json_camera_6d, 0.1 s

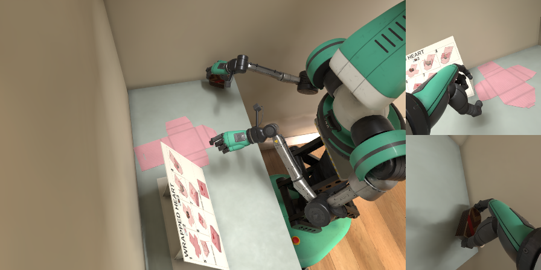R 74 -267 1661, 4 34 94, -89 -41 19, 81, tips 16 -2 125, 24 96 125, 6 94 126, -10 42 56, -22 42 51. L 69 34 1366, -44 32 84, 88 -3 47, 41, tips 15 -8 117, 15 -85 118, 6 -44 75, -10 -40 66, -21 -39 59. Base. Camera 1263, 0 -57 -82
{"right": {"position": [0.074, -0.267, 1.661], "rotation": [-0.450, 0.846, -0.286, -0.892, -0.412, 0.186], "gripper": 0.081, "thumb": [0.016, -0.002, 0.125], "index": [0.024, 0.096, 0.125], "middle": [0.006, 0.094, 0.126], "ring": [-0.010, 0.042, 0.056], "little": [-0.022, 0.042, 0.051]}, "left": {"position": [0.069, 0.034, 1.366], "rotation": [-0.175, -0.947, 0.270, 0.880, -0.027, 0.475], "gripper": 0.041, "thumb": [0.015, -0.008, 0.117], "index": [0.015, -0.085, 0.118], "middle": [0.006, -0.044, 0.075], "ring": [-0.010, -0.040, 0.066], "little": [-0.021, -0.039, 0.059]}, "base": [0.000, 0.000, 0.000]}

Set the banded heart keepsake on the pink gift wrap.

{"right": {"position": [0.058, -0.241, 1.631], "rotation": [-0.292, 0.900, -0.323, -0.956, -0.277, 0.092], "gripper": 0.066, "thumb": [0.017, 0.019, 0.126], "index": [0.023, 0.081, 0.126], "middle": [0.006, 0.087, 0.125], "ring": [-0.010, 0.042, 0.056], "little": [-0.021, 0.041, 0.052]}, "left": {"position": [0.070, 0.034, 1.367], "rotation": [-0.176, -0.946, 0.272, 0.881, -0.027, 0.473], "gripper": 0.041, "thumb": [0.015, -0.008, 0.117], "index": [0.015, -0.086, 0.118], "middle": [0.006, -0.044, 0.074], "ring": [-0.011, -0.040, 0.066], "little": [-0.021, -0.039, 0.060]}, "base": [0.000, 0.000, 0.000]}
